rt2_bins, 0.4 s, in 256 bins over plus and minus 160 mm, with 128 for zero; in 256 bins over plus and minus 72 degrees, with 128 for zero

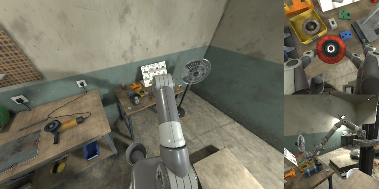R 843 -102 101, 57 -6 -82, -11 -99 0, 87, tips 0 -58 176, 30 101 174, 0 52 178, -30 102 173. Base. Head -8 43. Camera 22 144 875, 73 -11 -68, -15 -99 0

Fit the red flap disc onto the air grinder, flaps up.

0 110 194 152 129 129 151 133 128 128 128 128 126 128 128 128 128 128 125 130 128 128 128 128 128
